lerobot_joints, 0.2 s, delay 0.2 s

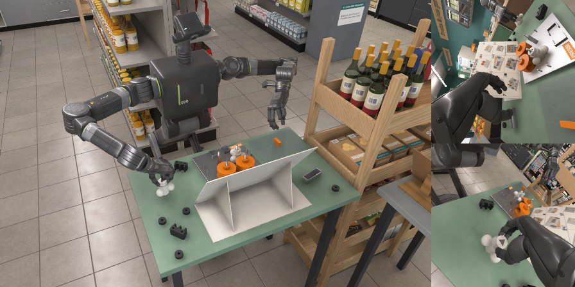R joints 109 64 -109 92 133 -78 -82, 427 -290 92, 0 0 -100, -23 97 0, 25, tips 15 28 124, 24 69 125, 6 68 125, -10 40 59, -21 40 53. L joints 44 80 -23 130 90 -56 -28, 418 256 173, 48 4 -88, -37 92 -16, 45, tips 15 -17 125, 24 -77 126, 6 -77 125, -9 -40 66, -22 -40 59. Torso joints 259. Base. Camera 1319 -508 992, -70 35 -63, 46 89 -1
{"right_j1.pos": 109.4, "right_j2.pos": 63.6, "right_j3.pos": -109.0, "right_j4.pos": 92.2, "right_j5.pos": 133.5, "right_j6.pos": -77.5, "right_j7.pos": -82.0, "right_grip.pos": 26, "right_thumb_x.pos": 15.3, "right_thumb_y.pos": 28.4, "right_thumb_z.pos": 123.8, "right_index_x.pos": 23.7, "right_index_y.pos": 68.7, "right_index_z.pos": 125.4, "right_middle_x.pos": 5.7, "right_middle_y.pos": 68.0, "right_middle_z.pos": 125.2, "right_ring_x.pos": -9.5, "right_ring_y.pos": 40.1, "right_ring_z.pos": 59.1, "right_little_x.pos": -21.2, "right_little_y.pos": 40.0, "right_little_z.pos": 53.4, "left_j1.pos": 43.7, "left_j2.pos": 80.0, "left_j3.pos": -22.9, "left_j4.pos": 130.2, "left_j5.pos": 90.0, "left_j6.pos": -55.6, "left_j7.pos": -28.4, "left_grip.pos": 47, "left_thumb_x.pos": 15.0, "left_thumb_y.pos": -16.9, "left_thumb_z.pos": 124.6, "left_index_x.pos": 24.2, "left_index_y.pos": -76.5, "left_index_z.pos": 125.5, "left_middle_x.pos": 6.0, "left_middle_y.pos": -77.3, "left_middle_z.pos": 125.3, "left_ring_x.pos": -9.5, "left_ring_y.pos": -40.0, "left_ring_z.pos": 65.6, "left_little_x.pos": -21.7, "left_little_y.pos": -39.6, "left_little_z.pos": 59.2, "t1.pos": 258.9, "forward.pos": 0.0, "left.pos": 0.0, "turn_left.pos": 0.0}

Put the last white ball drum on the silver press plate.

{"right_j1.pos": 114.5, "right_j2.pos": 57.9, "right_j3.pos": -108.1, "right_j4.pos": 105.5, "right_j5.pos": 131.5, "right_j6.pos": -65.3, "right_j7.pos": -59.9, "right_grip.pos": 11, "right_thumb_x.pos": 15.0, "right_thumb_y.pos": 33.9, "right_thumb_z.pos": 122.1, "right_index_x.pos": 23.5, "right_index_y.pos": 65.7, "right_index_z.pos": 124.4, "right_middle_x.pos": 6.8, "right_middle_y.pos": 65.0, "right_middle_z.pos": 123.5, "right_ring_x.pos": -10.5, "right_ring_y.pos": 41.9, "right_ring_z.pos": 56.2, "right_little_x.pos": -21.2, "right_little_y.pos": 41.0, "right_little_z.pos": 51.4, "left_j1.pos": 43.6, "left_j2.pos": 80.0, "left_j3.pos": -22.9, "left_j4.pos": 130.2, "left_j5.pos": 90.0, "left_j6.pos": -55.5, "left_j7.pos": -28.4, "left_grip.pos": 47, "left_thumb_x.pos": 15.1, "left_thumb_y.pos": -16.7, "left_thumb_z.pos": 124.6, "left_index_x.pos": 24.2, "left_index_y.pos": -76.0, "left_index_z.pos": 125.5, "left_middle_x.pos": 6.0, "left_middle_y.pos": -77.4, "left_middle_z.pos": 125.3, "left_ring_x.pos": -9.5, "left_ring_y.pos": -39.9, "left_ring_z.pos": 65.6, "left_little_x.pos": -21.5, "left_little_y.pos": -39.5, "left_little_z.pos": 58.6, "t1.pos": 259.3, "forward.pos": 0.0, "left.pos": 0.0, "turn_left.pos": 0.0}
